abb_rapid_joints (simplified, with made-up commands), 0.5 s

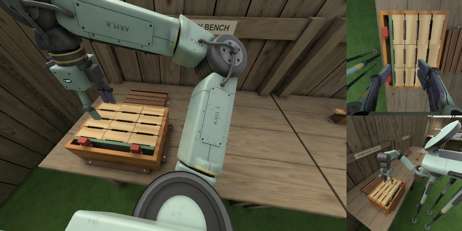R joints 17 117 -60 110 -53 105 16, 468 276 255, -1 0 -100, 100 0 -1, 65. Torso joints 612. Base. Head 8 49. Camera 234 12 518, 65 9 -75, 14 -99 0
MoveAbsJ [16.5,116.6,-60.2,110.3,-53.1,105.3,16.2], v10, fine, tool0;
g_MoveTo 65.4;
Set_torso [611.5];
Set_base [0.0,0.0,0.0];
Set_head [8.1,48.7];

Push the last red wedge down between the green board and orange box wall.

MoveAbsJ [8.0,118.7,-66.2,97.6,-57.1,106.6,10.8], v150, fine, tool0;
g_MoveTo 79.4;
Set_base [-0.2,0.1,0.0];
